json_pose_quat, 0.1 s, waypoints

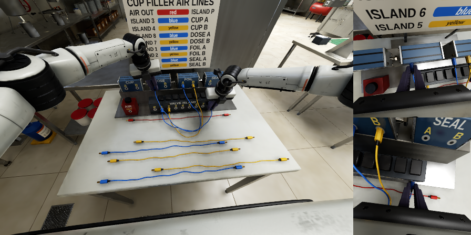R 605 -248 889, 32 -1 -95, 0 -100 1, 12. L 699 63 976, 33 -13 -94, 1 -99 14, 12. Base. Head -5 50. Camera 143 -7 1368, 64 -6 -76, -9 -100 0
{"right": {"position": [0.605, -0.248, 0.889], "rotation": [0.004, 0.986, 0.001, 0.164], "gripper": 0.012}, "left": {"position": [0.699, 0.063, 0.976], "rotation": [0.068, 0.984, 0.014, 0.165], "gripper": 0.012}, "base": [0.000, 0.000, 0.000], "head": [-0.094, 0.872]}

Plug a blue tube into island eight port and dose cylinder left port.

{"right": {"position": [0.615, -0.248, 0.889], "rotation": [0.004, 0.985, -0.004, 0.174], "gripper": 0.000}, "left": {"position": [0.710, 0.063, 0.976], "rotation": [0.068, 0.982, 0.015, 0.174], "gripper": 0.000}, "base": [0.001, 0.000, 0.000], "head": [-0.099, 0.871]}
